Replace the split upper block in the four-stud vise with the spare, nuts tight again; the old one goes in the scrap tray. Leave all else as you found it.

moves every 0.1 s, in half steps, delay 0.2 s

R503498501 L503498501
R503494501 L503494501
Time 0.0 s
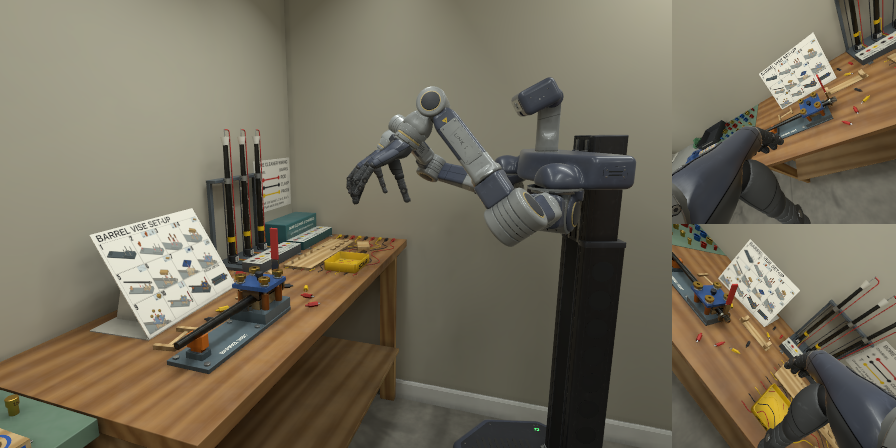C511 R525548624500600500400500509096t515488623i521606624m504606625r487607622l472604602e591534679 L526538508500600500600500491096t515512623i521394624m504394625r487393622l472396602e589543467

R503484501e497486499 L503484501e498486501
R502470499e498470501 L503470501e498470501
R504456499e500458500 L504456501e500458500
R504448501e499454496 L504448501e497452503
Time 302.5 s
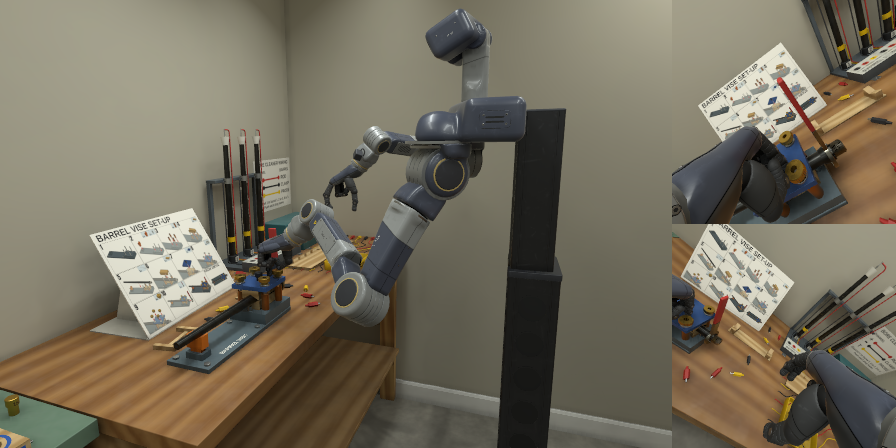C511 R503558600500600500407500537069t515505625i524589626m506589626r490540566l479539559e583514647 L454595546484598516591520465000t521456580i516443627m506456575r490460566l478461560e511582461

L504500511i501507498
L506500513i501506498
L511498513i501507498
L512498513
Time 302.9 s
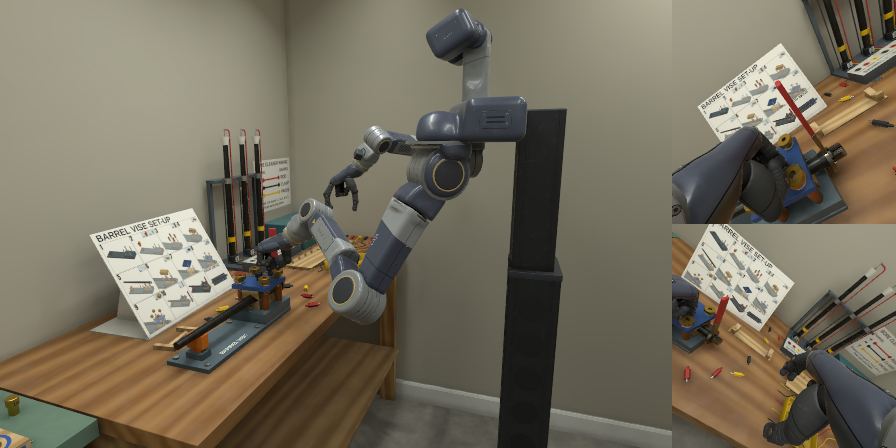C511 R503557600500600500407500537069t515505625i524589626m506589626r490540566l479539559e583514647 L453595548484597515592521466000t521456580i517448626m506456575r490460566l478461560e510582462

L514498512
L516498510
L519500509
L522500510i502509497
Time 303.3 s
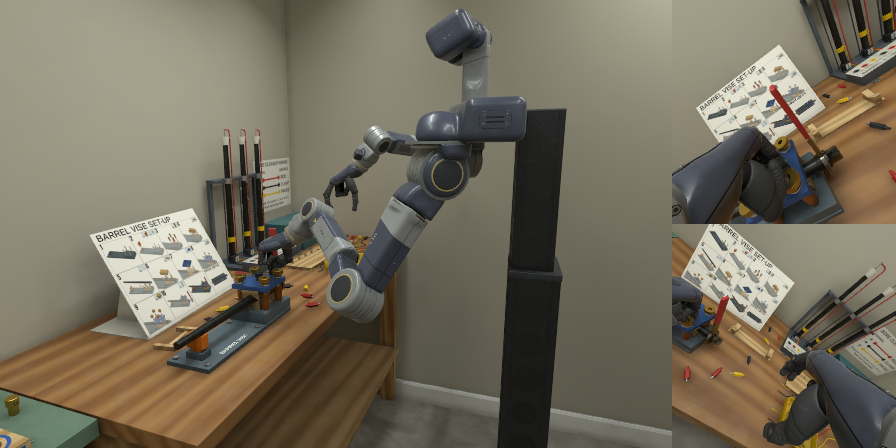C511 R503557600500600500407500537069t515505625i524589626m506589626r490540566l479539559e583514647 L454595550484597515592521466000t521456580i516447626m506456575r490460566l478461560e509581464

L523500507
L525500505
L521498500i501513496
L520500496i501515495
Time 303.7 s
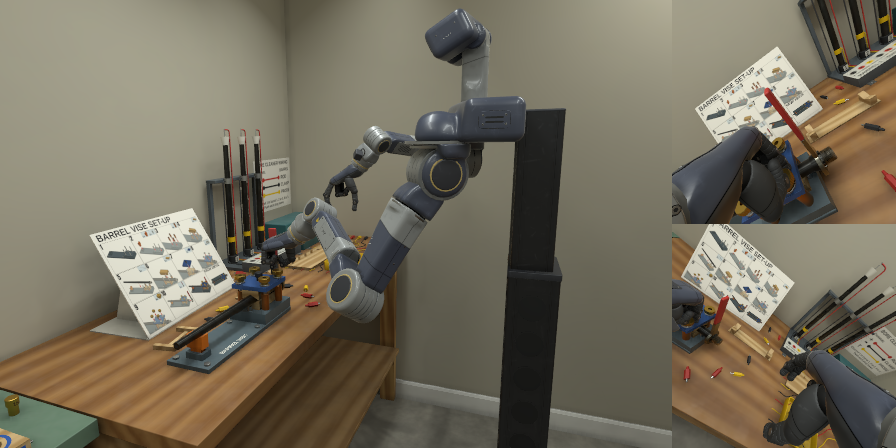C511 R503558600500600500407500537069t515505625i524589626m506589626r490540566l479539559e583514647 L456595552484597516591521465000t521456580i517444627m506456575r490460566l478461560e509582464

L519500494i502517495
L520500490i503519494
L521500485i503521493
L519500481i504523493
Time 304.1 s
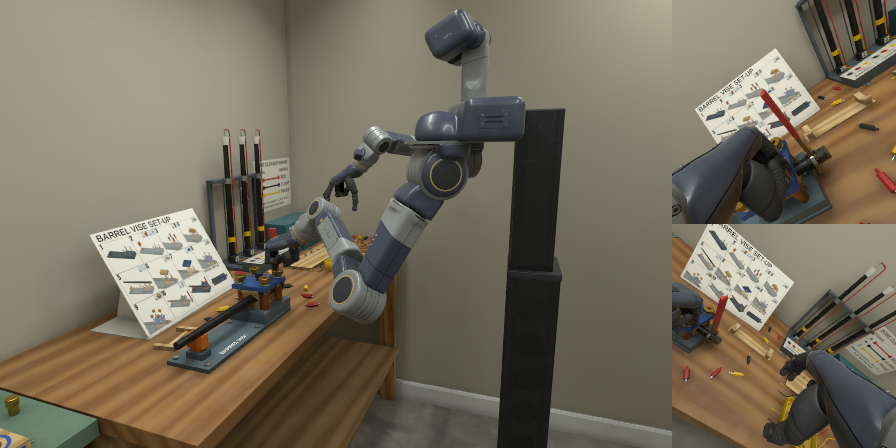C511 R503558601500600500407500537069t515505625i524589626m506589626r490540566l479539559e583514647 L458595552483597516591521465000t521456580i515441627m506456575r490460566l478461560e511583465

L516500476i504525492
L502496493500500500500i504527491
L495496497i502523491
Li501506497
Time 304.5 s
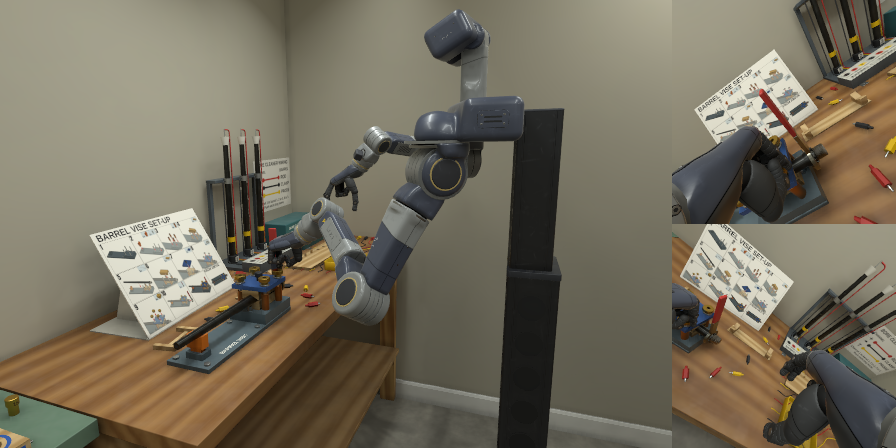C511 R504558601500600500407500537069t515505625i524589626m506589626r490540566l479539559e583514647 L461595552484597516591521464000t521456580i518446626m506456575r490460566l478461560e513584464

L497502499i500503499
Li500503498
Li499499500
Li499500500
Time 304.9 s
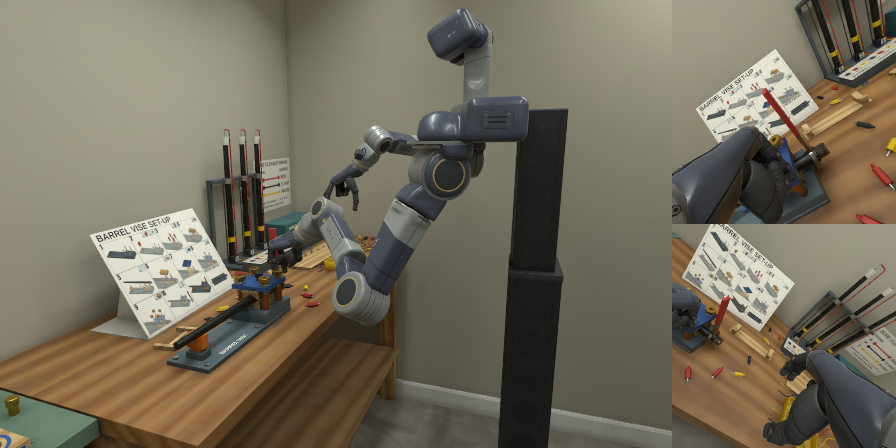C511 R504557600500600500407500537069t515505625i524589626m506589626r490540566l479539559e582514647 L460594551484597516591521465000t521458581i520460622m506456575r490460566l478461560e512583464

L507496496i499495502
L517492495i499495502
L522488497i499495502
L516482499
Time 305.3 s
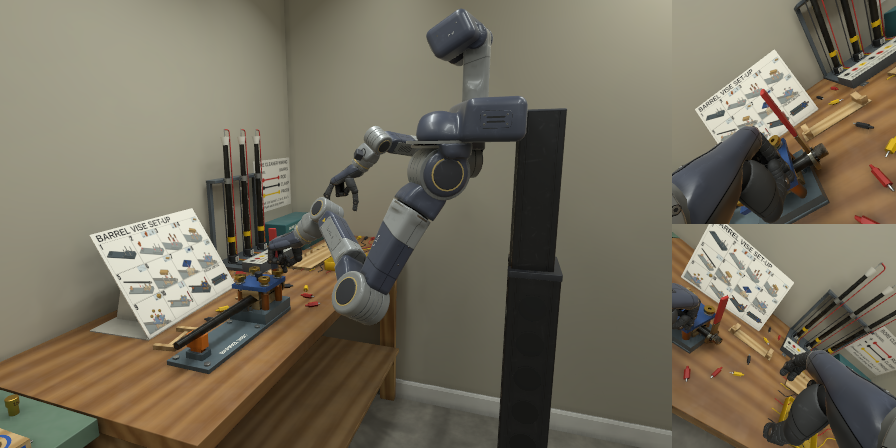C511 R504557600500600500407500537069t515505625i524589626m506589626r490540566l479539559e583514647 L460594551484597516591521464000t521456581i518459622m506456575r490460566l478461560e512583464

L507476496i499497501
L499466484i500498501
L491468465
L483484445e515502466
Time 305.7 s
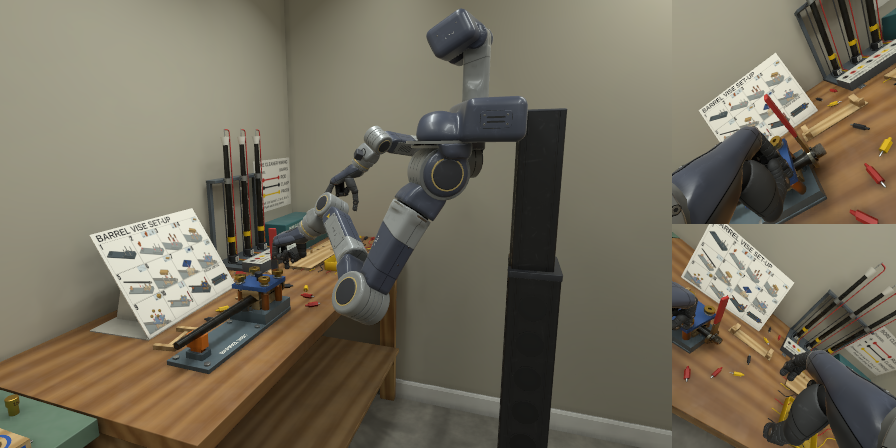C511 R504557600500600500407500537069t515505625i524589626m506589626r490540566l479539559e583514647 L463591551484597516591521465000t521456580i518454624m506456575r490460566l478461560e511583465

L480500437e527508460
L482502443e529508466
L488502454e524506476
L492502467e517506482
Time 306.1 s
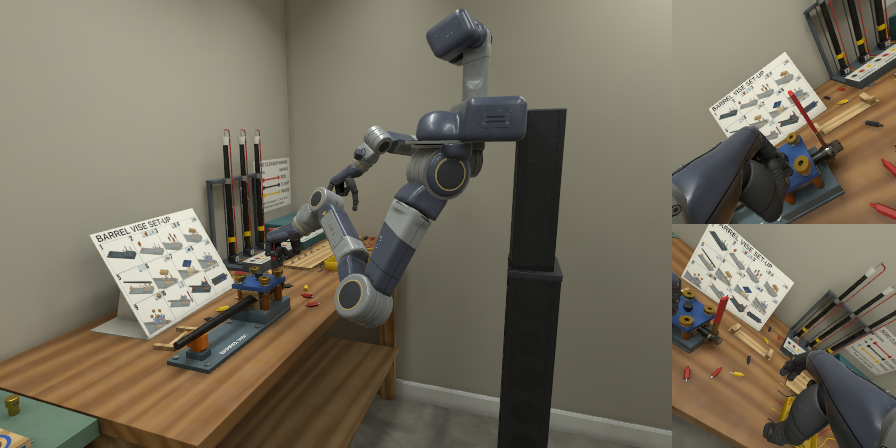C511 R504557600500600500407500537069t515505625i524589626m506589626r490540566l479539559e583514647 L460587541484597516591521465000t521456580i518452625m506456575r490460566l478461560e514583459

L493500479e509504489
L497500490e503500495
Le499500498
hold
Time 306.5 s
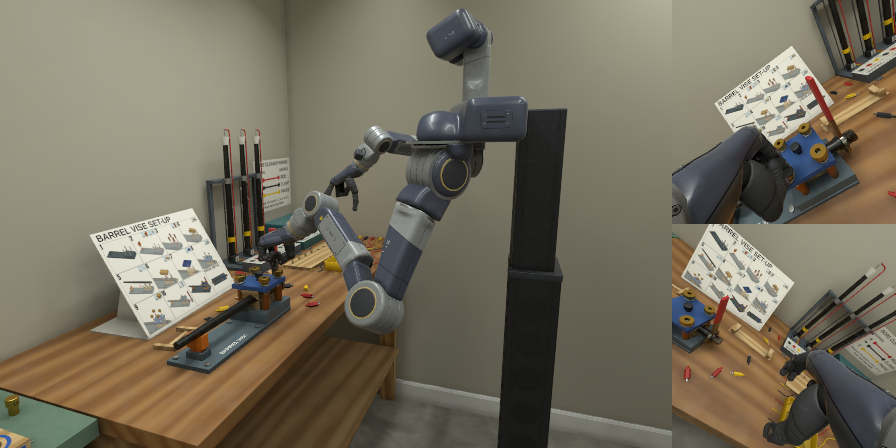C511 R504557600500600500407500537069t515505625i524589626m506589626r490540566l479539559e583514647 L457587533484597517591521464000t521456580i518452625m506456575r490460566l478461560e518585455

hold
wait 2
L503498501
hold
hold
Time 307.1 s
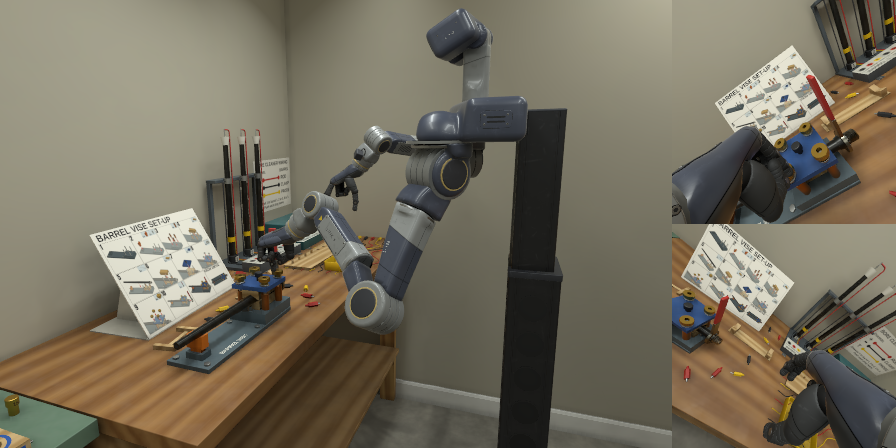C511 R504557600500600500407500537069t515505625i524589626m506589626r490540566l479539559e583514647 L457587533484597516591521465000t521456580i518452625m506456575r490460566l478461560e518585455

hold
L501516497
L501532496
L501534496
L501528496
